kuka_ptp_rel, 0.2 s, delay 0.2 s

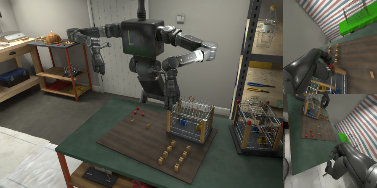R joints 88 47 -90 122 -108 56 -152, 399 -68 224, 0 0 -100, 61 79 0, 4, tips 17 33 106, 18 61 108, 6 43 74, -10 40 66, -22 39 59. L joints 61 73 -65 100 47 -68 62, 502 460 182, 3 2 -100, -87 -49 -4, 20, tips 15 -28 124, 25 -63 125, 5 -64 125, -10 -42 59, -22 -41 53. Torso joints 388. Base. Camera 1352 854 757, -74 -48 -47, -53 85 -4

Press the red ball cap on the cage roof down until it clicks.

R: GRIP(3.9)
L: PTP_REL {A1 0.67, A2 0.41, A3 0.49, A4 0.69, A5 0.70, A6 -1.05, A7 -0.43}
L: GRIP(20.8)
L: SET_thumb({thumb_x -0.1, thumb_y -1.6, thumb_z 0.0})
L: SET_ring({ring_x 0.0, ring_y 0.0, ring_z 1.3})
